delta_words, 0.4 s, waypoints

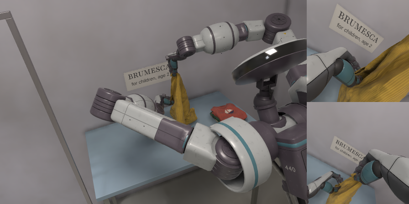R 36 625 1300, -6 98 16, -29 -17 94, 0, tips 23 51 154, 31 66 156, 6 60 154. L 6 840 1338, 73 43 53, 59 0 -81, 14, tips 21 -40 153, 30 -76 154, 6 -73 155. Base. Camera 1030, -7 53 85, 99 13 0

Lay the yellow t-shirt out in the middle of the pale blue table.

R right 0 tipaway 0t503534484i497475488m500491494 L right 1 near 2 close 14t500493500i500507500m500509500 B500500500
